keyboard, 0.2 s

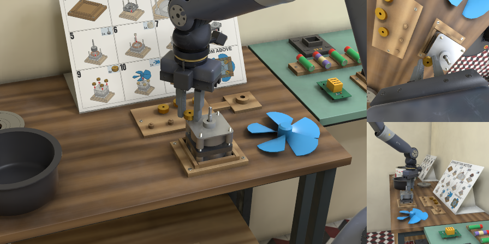R 22 676 1032, 0 100 -1, 91 0 -42, 24. Base. Camera 772, 1 56 83, 100 -1 0

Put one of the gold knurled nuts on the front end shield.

> a1 e25 x23
